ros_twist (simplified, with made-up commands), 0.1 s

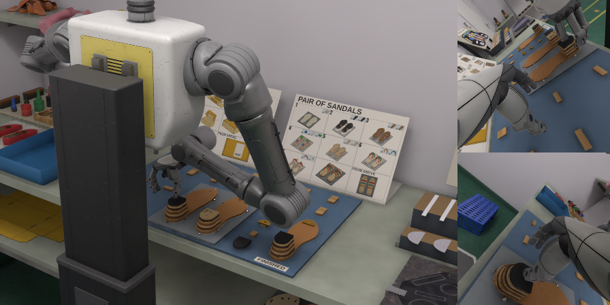R 262 101 94, 4 7 -100, 0 100 7, 53, tips 13 16 134, 26 85 136, 7 85 135, -11 43 71. L 441 235 119, 0 0 -100, 0 100 0, 75, tips 11 -5 134, 26 -96 136, 7 -96 136, -11 -44 71. Base. Camera -1088 -948 989, 78 48 -41, 53 -85 3

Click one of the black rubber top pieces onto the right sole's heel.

right_twist: {linear: {x: 0.007, y: 0.003, z: -0.023}, angular: {x: 0.00, y: 0.00, z: 0.00}}
right_gripper: {position: 0.052}
right_thumb: {thumb_x: -0.002, thumb_y: 0.015, thumb_z: -0.002}
right_index: {index_x: 0.000, index_y: 0.000, index_z: 0.000}
right_middle: {middle_x: 0.000, middle_y: 0.000, middle_z: 0.000}
right_ring: {ring_x: 0.000, ring_y: 0.000, ring_z: 0.000}
left_twist: {linear: {x: 0.000, y: 0.000, z: 0.000}, angular: {x: 0.00, y: 0.00, z: 0.00}}
left_gripper: {position: 0.075}
left_thumb: {thumb_x: 0.000, thumb_y: 0.000, thumb_z: 0.000}
left_index: {index_x: 0.000, index_y: 0.000, index_z: 0.000}
left_middle: {middle_x: 0.000, middle_y: 0.000, middle_z: 0.000}
left_ring: {ring_x: 0.000, ring_y: 0.000, ring_z: 0.000}
cmd_vel: {linear: {x: 0.000, y: 0.000}, angular: {z: 0.00}}
